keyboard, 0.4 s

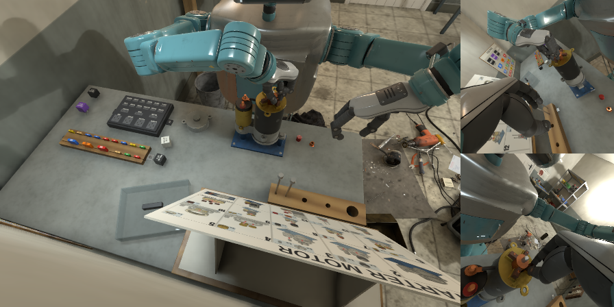R 108 430 428, 7 100 4, 90 -8 42, 0, tips 15 37 124, 16 55 125, 7 45 63. L 252 406 297, 0 100 0, 100 0 -2, 36, tips 15 -21 124, 24 -72 125, 6 -72 125. Base. Camera 668, -3 85 52, 100 4 0

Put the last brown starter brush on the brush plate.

R> d1 f7
